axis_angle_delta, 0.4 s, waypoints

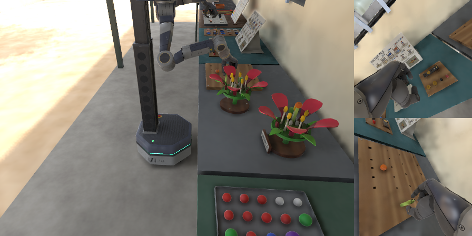R 460 -284 936, 1 -1 -100, 70 71 0, 14, tips 15 27 124, 15 68 126, 6 44 74, -10 40 66, -22 39 59. L 370 370 1112, -1 0 -100, -100 0 1, 11, tips 17 -28 107, 17 -65 108, 6 -43 74, -10 -40 66, -21 -39 59. Base. Camera 272 -1591 1519, -8 81 -58, 100 9 -2

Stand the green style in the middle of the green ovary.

right position: 0.0 0.0 -0.1; gripper: 0.4; thumb: -0.1 0.7 0.0; index: 0.0 -0.9 -0.1; middle: 0.0 0.0 -0.1; ring: 0.0 0.0 0.0; little: 0.0 0.0 -0.1
left position: 0.0 0.0 0.0; gripper: 1.1; thumb: 0.0 0.0 0.0; index: 0.1 0.0 0.0; middle: 0.0 0.0 0.0; ring: 0.0 0.0 0.0; little: 0.0 0.0 0.0
base: 0.0 0.0 0.0
